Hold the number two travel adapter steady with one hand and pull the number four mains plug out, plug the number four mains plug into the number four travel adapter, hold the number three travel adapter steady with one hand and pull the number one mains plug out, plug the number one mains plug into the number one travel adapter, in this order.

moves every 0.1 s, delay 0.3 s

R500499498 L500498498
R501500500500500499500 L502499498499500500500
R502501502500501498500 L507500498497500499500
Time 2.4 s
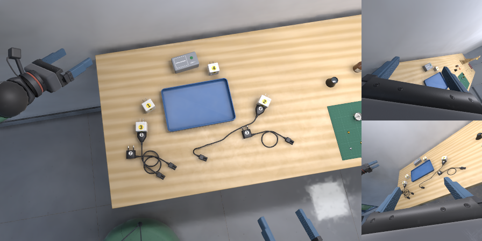C579 R562688224472545585593535512110e616755101 L425690334558541571581460457110e282696242

R503504505499503495500 L515502497494501498500
R504508509499504492500 L525504496490501497500
R506511513498506489500 L533505495487502496500
R507513515498507488500 L539507494485503496500
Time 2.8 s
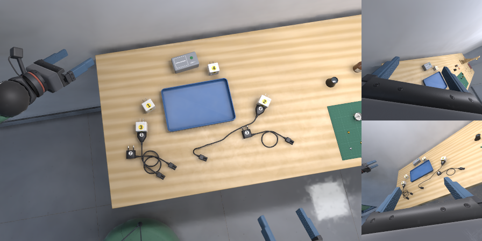C579 R562689224474546585594533510110e617754101 L427690333558542569580458458110e284698244

R507512516499507487500 L541508493484504497500
R507513516499507487500 L543507491484505498500
R507513517499508487500 L543507491485506499500
R506513517499508488500 L542508492486507500500
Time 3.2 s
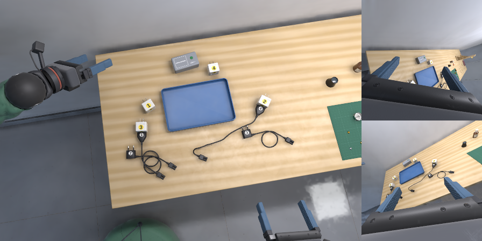C579 R565695232492552585599515500110e620749105 L444694332564553556576445466110e301715260

R505513517500507489500 L541509492486508501500
R505513518500507489500 L542510492486508501500
R505512518500507489500 L542510492487508502500
R505512517500507490500 L540510493488508503500
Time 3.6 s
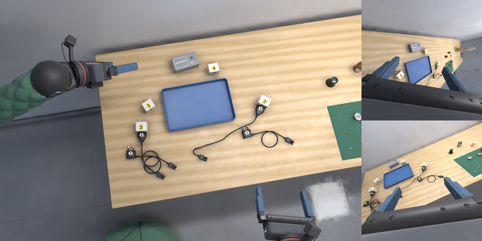C579 R568701240511553584599497489110e620748113 L462698329568563536573438471110e320723272

R504512518501506490500 L540509492489508504500
R503513519501506491460 L540510492490509505460
R504513518501506492460 L540511492491509505460
R503513519501505493460 L540512493492508506460
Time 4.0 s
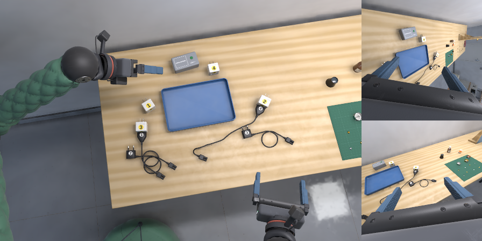C579 R570707249527550582596481479110e618751122 L480703326569571515572436475110e339727282

R503511517501504494500 L534511494493507506500
R501508513501504496463e495504513 L527508494495506505469
R498506512501503497500e513477507 L524506495497505504500
R499505511501502497500e528449501 L521506495497504504500
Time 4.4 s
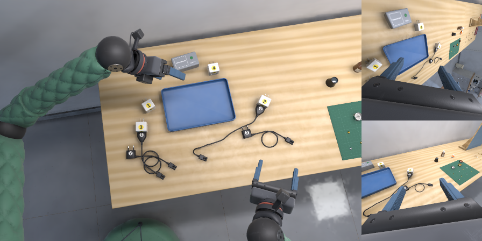C579 R572714257539545580592472472070e615755129 L496709324563578498575439474070e358728288

R500504509501502498500e530441500 L518505496498504504500
R501505507500502499500e524445503 L515504498499503504500
R500505508500501499500e520447505 L514504498498503503500
R499504507500500499500e516450506 L513505498498502503500
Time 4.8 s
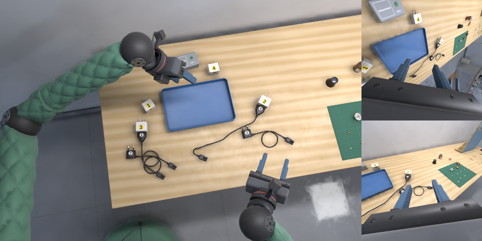C579 R572716262544542579589468468051e621744130 L505712322558581490576442472057e367727291

R500504507500501499500e513450509 L514505497499503503500
R500505508e510451512 L516505497499503504500
R500505509500502500500e507451516 L518505497499503505500
R500506509500502500500e504456517 L518507498499503505500
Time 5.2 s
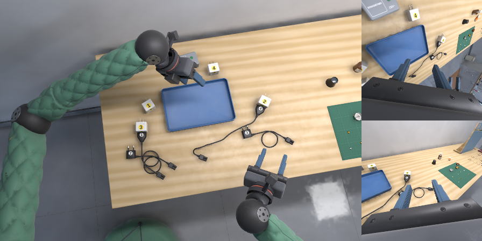C579 R573720266547541578588466465051e631716132 L512715321553584485578446469057e377726293

R500507511500502500500e501459520 L520507497499504505500
R499510515500502500500e498464525 L527511497499504507500
R499512520500503501500e496472529 L535514496500505509500
R500514521499503502500e495490526 L537515497501504509500
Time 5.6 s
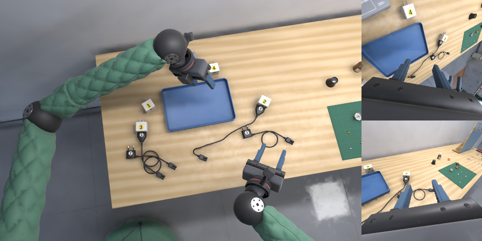C579 R573723270549540577586466462051e634696138 L521719320545587481580451466057e388724294

R499514521499502503500e493505524 L536515496502504509500
R498514521500502504500e493511522 L535514496503503509500
R497514521500502505500e492510523 L535515497504503509500
R496514521499502507500 L536516498504502509500
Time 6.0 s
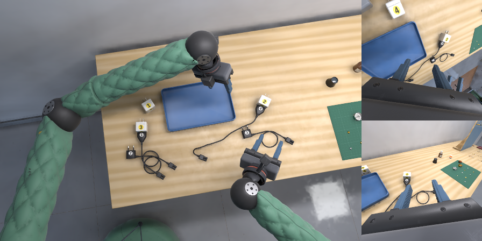C579 R574730279551542575585468459051e632690148 L537726319531592479584462460057e407719295

R496515522499502508500 L537517498505502509500
R496516522499502509500 L537517498506501509500
R496517522499502510500 L536517498507500508500
R496515522499501511500 L536517498508500508500
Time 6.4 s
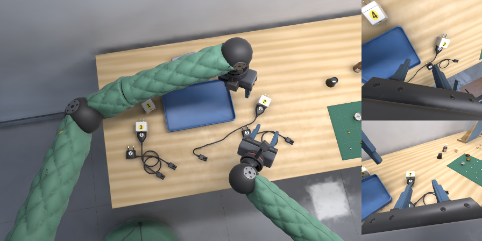C579 R573737289550547573587476456051e629693156 L553734319517597483586477455057e427714293

R495515522499501512500e493511515 L536517498508500507500
R496513519499501512500e493509514 L532515499508500506500
R495511516499501510500 L525512500507499504500
R495507511499500507500 L517508499505499502500
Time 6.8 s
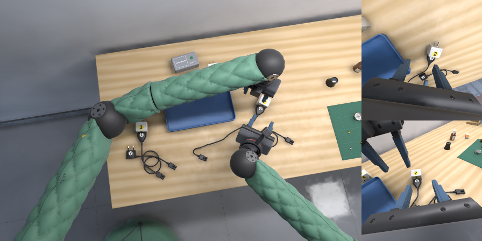C579 R572745299543556571588490454051e626698162 L569742318505600492588492453057e446709287

R497504506499500504500 L509504499503500501500
R498500502500500502500
hold
hold
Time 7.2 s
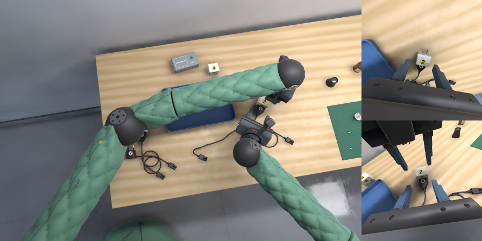C579 R571749304537562569588500453051e625700165 L578746318500600499589500454057e456707283

hold
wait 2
R498497499
R497496499 L497497499
hold
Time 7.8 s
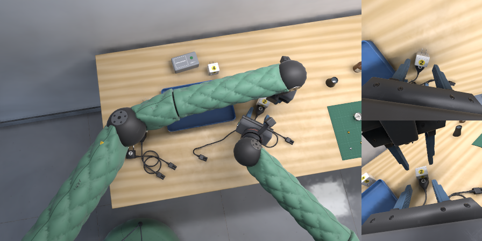C579 R571749304536562570588500453051e625700165 L578746318500600500589500453057e457707282

hold
hold
R501503501 L500505498
R503507503 L500513497
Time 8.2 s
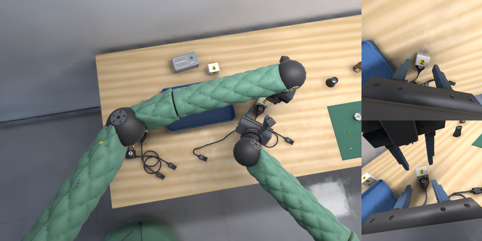C579 R571748304536562570589500454051e625700165 L578746318500600500589500454057e456707283

R505513506 L500524497
R507517510 L499531498
R507518512e494509510 L499528498
R506516512 L499516499500500500467
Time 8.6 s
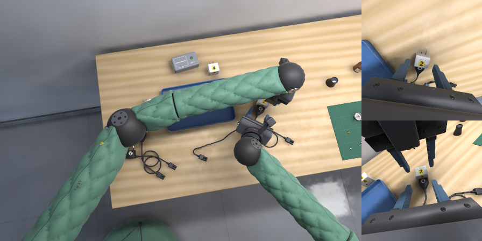C579 R572751305536562570589500454051e625701165 L578750317500600500589500454057e457708282

R503511509 L498507499
R502507505
hold
hold
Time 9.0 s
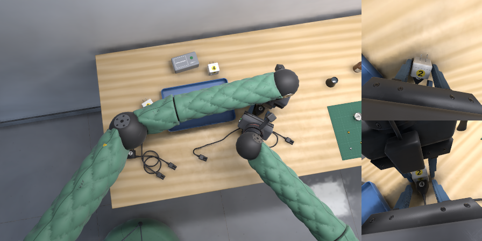C579 R575759310536562569588500453051e623704167 L578761317500600500588500453041e457714281

R499498500500500500468
hold
hold
hold
hold
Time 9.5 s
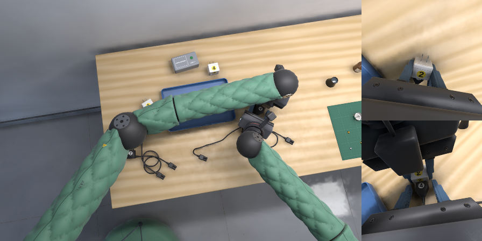C579 R576760311536562570589500454043e623705168 L578761317500600500589500453039e456715281

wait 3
R498499498
R497499496
R495499493
R493498490
R492498488
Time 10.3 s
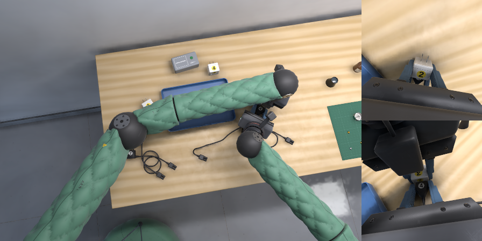C579 R576760311536562570589501453033e623705168 L578761317500600500588500453039e456715281

R490498486
R491498487
R494498492
R497499497
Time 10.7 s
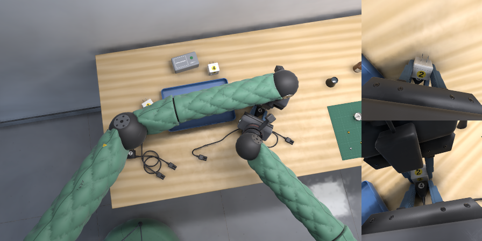C579 R575760309537562570588500453033e623706166 L578761316499600499588500453039e456715281

hold
hold
hold
L499499499500500500519
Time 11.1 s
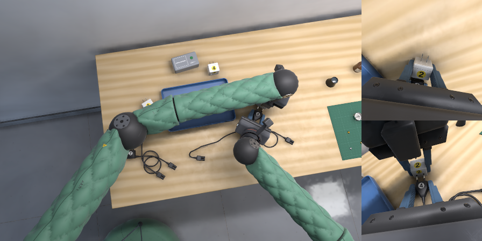C579 R573760306536562570589500453033e624706165 L578761317500600500589500453039e456714281

hold
hold
hold
R499497499 L498497499
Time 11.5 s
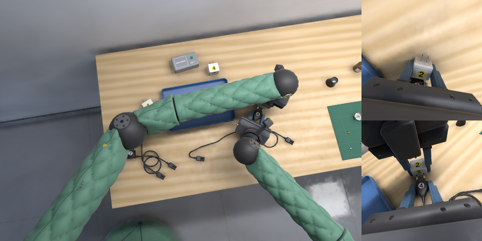C579 R573760306536562570589500453033e624706165 L578761317500600500588500453039e457714281

R499493499 L498492499
R499486499e499494504 L498486500
R498476500e500489504 L499476500
R497468501e500486505 L498469500
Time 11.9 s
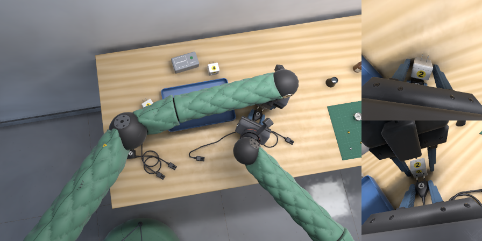C579 R573760306536562570589500453033e624706165 L578761317500600500588500453058e457715281

R494469503500498500500 L493468503500498500500
R489475508500495499500 L486474508500495500500
R481483515500491500500 L476482515500491500500e489492507
R474489522500487500500 L467488522500487500500
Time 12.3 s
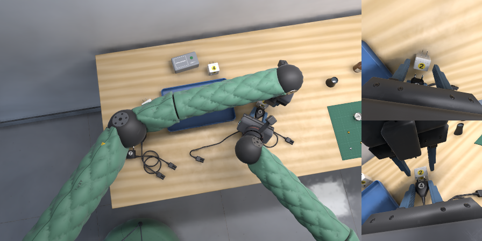C579 R572748306535562570589501455033e625700166 L577749318500600500589500455058e456709283

R470494525500485500500 L460491528500485500500
R467497527500484500500e489499522 L458494529500484500500
R466499528500483500500e487497525 L455496531500483500500
R466501527500482500500e486499525 L455499530500483500500
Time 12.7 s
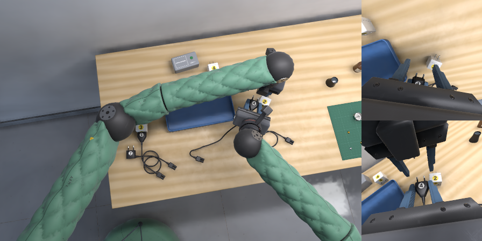C579 R564744314525562574595500467033e623698170 L567744325500600500595500468058e448707287

R466505526500483500500e485502525 L456501530500483500500
R466507527501483500500e483503527 L457503530500483500500
R469508524501484500500 L460505527500485500500
R474507520500487500500 L466505523500487500500
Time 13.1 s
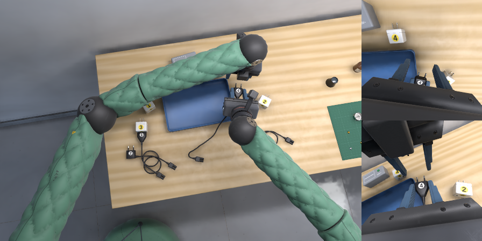C579 R550745326506562578600500492033e619696179 L549744338500600500600500492058e434709292

R481505513500491500500 L477504515500491500500
R489503507500494500500 L485502509500495500500
R494501502 L493500503
L498499500500499500500
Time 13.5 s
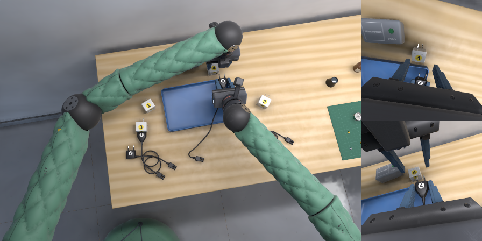C579 R538749336489562578599500514033e612696189 L532746350500600500599500515058e420712295

hold
hold
R499499500 L499498499
hold
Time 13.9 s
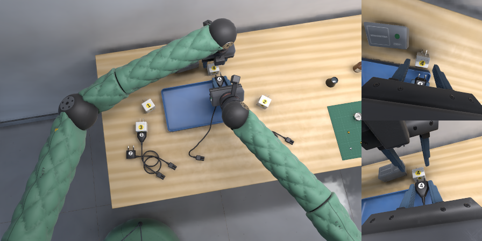C579 R536749337487562577599500517033e611696190 L531747352500600500599500517058e418712295

hold
L500498498
hold
L500498499
R499498499
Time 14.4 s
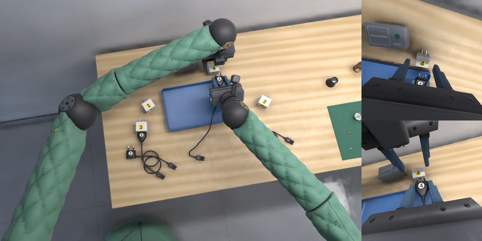C579 R536750337487562577599500516033e611696190 L531747351500600500599500517058e418712295

hold
R500498498 L500501498
R501499496 L500507497500499500500
R501499496 L501517497
L501526498500499500500
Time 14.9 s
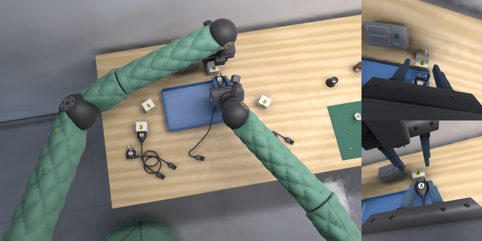C579 R536749337487562577599500516033e611696190 L531747351500600500599500517058e419712295

L500528498500499500500
R498498499 L499522499
L499511499
L500503499
